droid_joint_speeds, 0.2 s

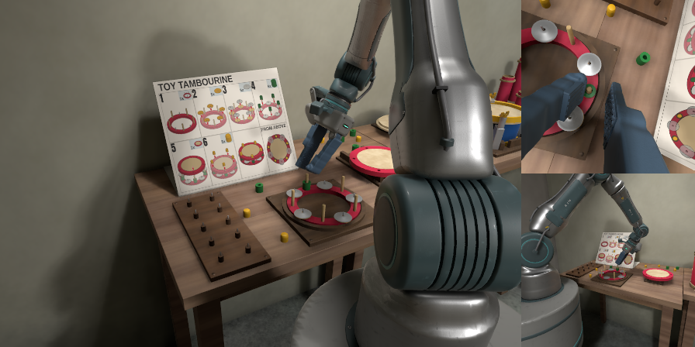R joints 18 36 103 31 63 39, 525 -40 77, -12 52 -85, 97 23 0, 27. Torso joints 45. Camera -230 273 491, 85 -23 -48, -27 -96 -1

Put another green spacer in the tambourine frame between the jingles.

[-0.08, 0.15, -0.60, -0.56, 0.28, 0.00, 0.70, 0.000]
